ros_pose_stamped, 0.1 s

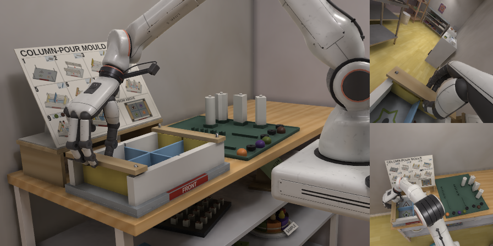R 555 365 117, -2 1 -100, 1 100 1, 34, tips 22 38 176, 34 94 178, 9 94 178, -14 61 79, -31 60 72. Base. Camera -218 1007 426, 60 -77 -23, -79 -61 -4
pose: {position: {x: 0.5548, y: 0.3647, z: 0.1167}, orientation: {x: -0.004, y: -1.000, z: -0.004, w: 0.009}}
gripper: {position: 0.0344}
thumb: {thumb_x: 0.0217, thumb_y: 0.0383, thumb_z: 0.1764}
index: {index_x: 0.0339, index_y: 0.0940, index_z: 0.1782}
middle: {middle_x: 0.0092, middle_y: 0.0940, middle_z: 0.1777}
ring: {ring_x: -0.0143, ring_y: 0.0612, ring_z: 0.0794}
little: {little_x: -0.0315, little_y: 0.0599, little_z: 0.0723}
base: {forward: 0.0000, left: 0.0000, turn_left: 0.000}

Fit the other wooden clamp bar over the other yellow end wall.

pose: {position: {x: 0.5549, y: 0.3646, z: 0.1174}, orientation: {x: -0.003, y: -1.000, z: -0.004, w: 0.008}}
gripper: {position: 0.0199}
thumb: {thumb_x: 0.0229, thumb_y: 0.0589, thumb_z: 0.1707}
index: {index_x: 0.0328, index_y: 0.0828, index_z: 0.1755}
middle: {middle_x: 0.0088, middle_y: 0.0849, middle_z: 0.1745}
ring: {ring_x: -0.0147, ring_y: 0.0610, ring_z: 0.0787}
little: {little_x: -0.0307, little_y: 0.0593, little_z: 0.0726}
base: {forward: 0.0002, left: 0.0002, turn_left: 0.000}
